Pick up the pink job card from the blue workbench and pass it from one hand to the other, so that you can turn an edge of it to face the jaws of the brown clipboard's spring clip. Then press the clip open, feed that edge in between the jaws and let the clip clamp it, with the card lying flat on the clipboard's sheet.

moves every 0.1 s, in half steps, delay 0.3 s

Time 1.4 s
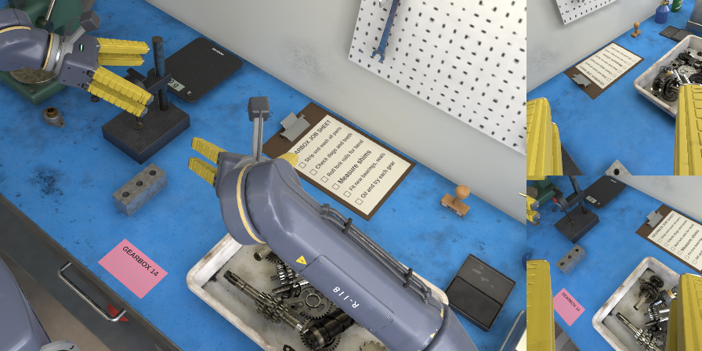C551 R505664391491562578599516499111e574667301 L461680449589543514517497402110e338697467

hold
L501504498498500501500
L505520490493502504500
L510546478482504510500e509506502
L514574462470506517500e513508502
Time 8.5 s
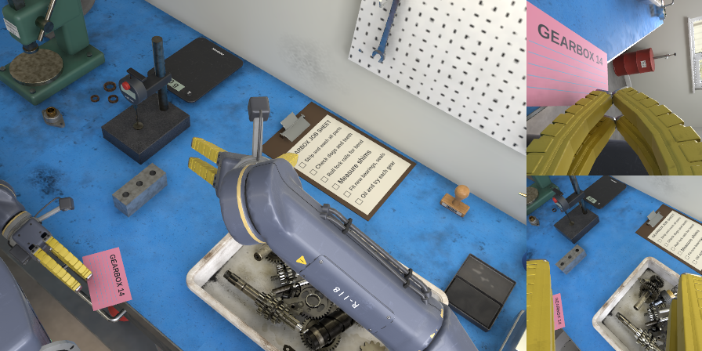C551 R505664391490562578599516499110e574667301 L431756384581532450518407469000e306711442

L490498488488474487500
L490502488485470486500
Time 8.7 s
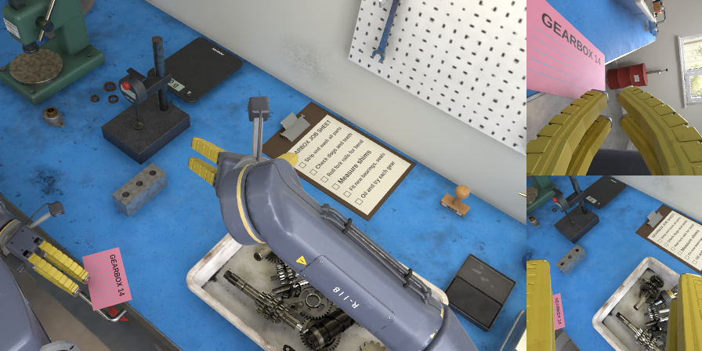C551 R505664391491562578599516499110e574667301 L430756383586527456516405473015e305711441

L491510492485468486500
L494520493485466486500
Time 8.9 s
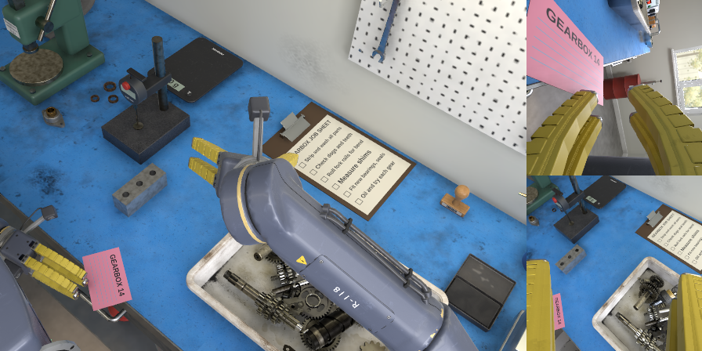C551 R505664391491562578599516499110e574667301 L429756383590522462514403478030e304711441

L498530499485466486500
L501532502488470487500
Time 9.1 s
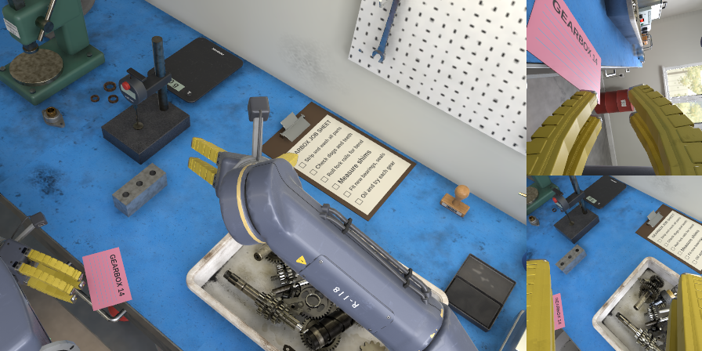C551 R505664391490562578599516499110e574667301 L428756381596514474511401487030e302716435

L501528502490476488500
L500518500494484493500
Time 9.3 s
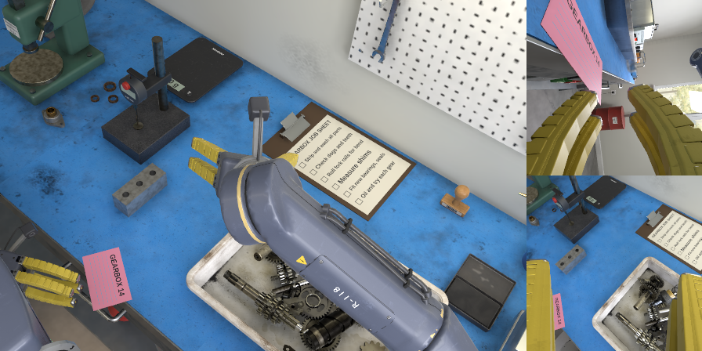C551 R505664391490562578599516499110e574667301 L427758381598509483508401492030e302719432

L500508500
hold
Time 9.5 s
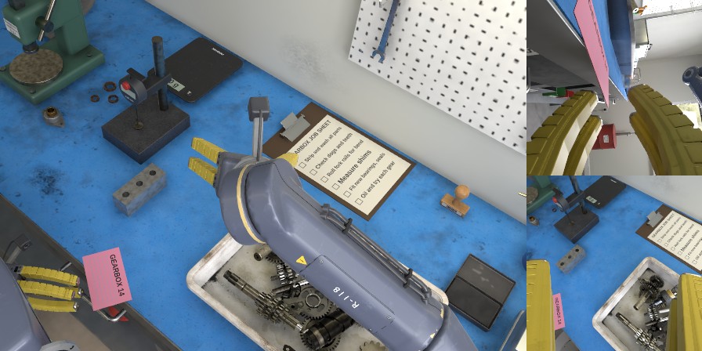C551 R505664391490562578599516499110e574667301 L427761381600503494503400497030e302725427

L501500502500500500500
hold
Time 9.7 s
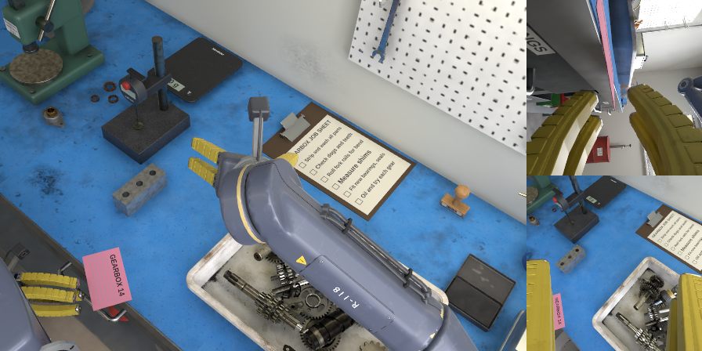C551 R505664391490562578599516499110e574667301 L427764381600500500500400500030e302728423

L500500500
L504500499
L512500499500498500500
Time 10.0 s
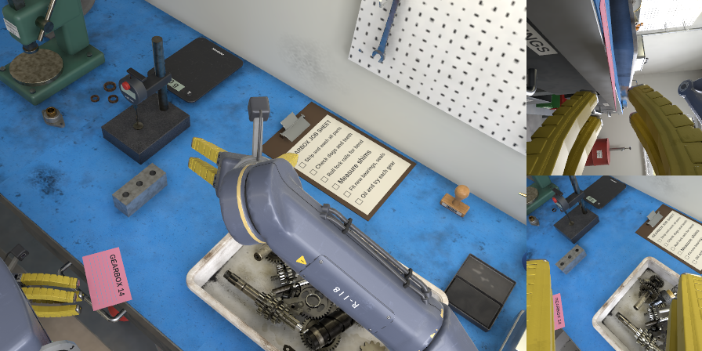C551 R505664391491562578599516499110e574667301 L427764381600500501500400500030e302729423

L523500499500496500500
L529500500500496500500
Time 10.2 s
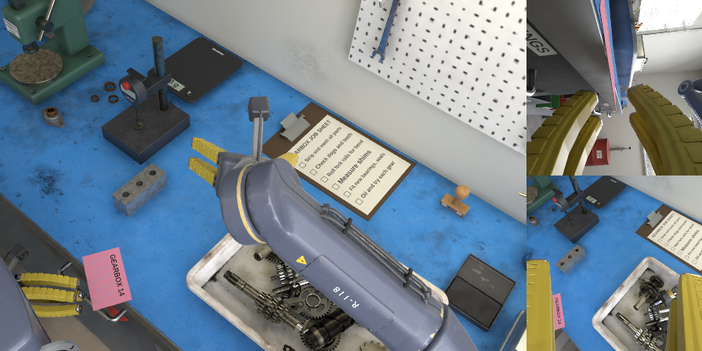C551 R505664391491562578599516499110e574667301 L427764381600500501500400500030e302729423

L534500500500496500500
L534500500500496500500
